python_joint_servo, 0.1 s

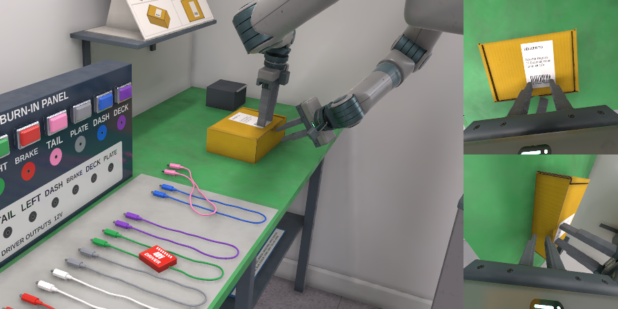R joints 26 30 -92 104 -30 -91 5, 493 -175 58, 81 -25 -53, 57 9 82, 22. L joints 54 -9 -88 62 50 -79 83, 555 -165 88, 8 1 -100, 16 -99 0, 45. Torso joints 931. Base. Camera -193 1144 629, 50 -77 -40, -82 -57 7
right.servo_j([0.449, 0.519, -1.606, 1.807, -0.532, -1.594, 0.084])
right.gripper.move(0.022)
left.servo_j([0.948, -0.153, -1.537, 1.084, 0.880, -1.387, 1.455])
left.gripper.move(0.045)
torso.move(0.931)
base.move(0.000, 0.000, 0.000)

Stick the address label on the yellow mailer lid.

right.servo_j([0.432, 0.573, -1.616, 1.885, -0.552, -1.622, 0.082])
right.gripper.move(0.023)
left.servo_j([0.976, -0.033, -1.554, 1.301, 0.852, -1.403, 1.555])
left.gripper.move(0.046)
